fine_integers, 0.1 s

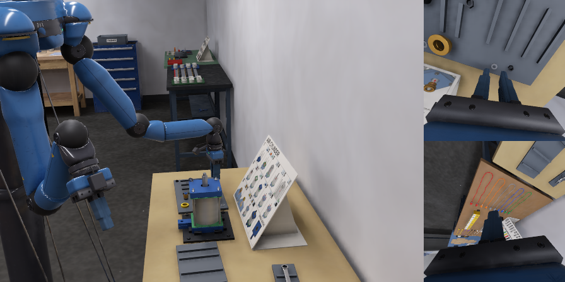R 383 -469 332, 40 -33 -86, 64 77 0, 0. L 537 434 69, 0 1 -100, -41 91 0, 22. Base. Camera 740 -1365 843, -11 94 -32, 99 11 -3
38300,-46894,33243,8941,24671,-2424,0,53722,43389,6921,-6502,30709,75,2220,0,0,0

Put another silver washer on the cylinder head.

38301,-46854,33260,8939,24671,-2427,22,53650,43438,6637,-6498,30707,76,2220,15,2,-2
